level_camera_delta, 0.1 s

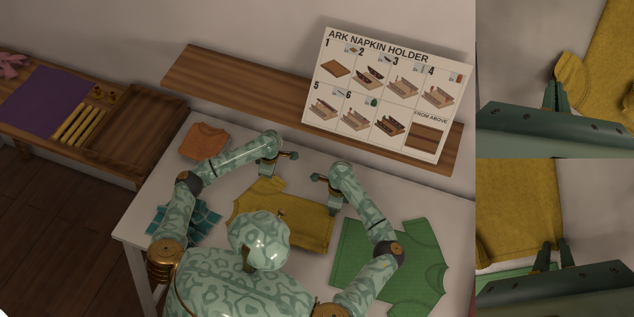R 334 1634 1077, 1 100 0, 30 0 96, 18. L 121 1609 1213, 7 99 15, -29 17 -94, 3. Base. Camera 1648, 0 78 62, 100 -1 0

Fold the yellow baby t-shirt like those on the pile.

R499505496500500500495 L500500500500500500497 B500500500
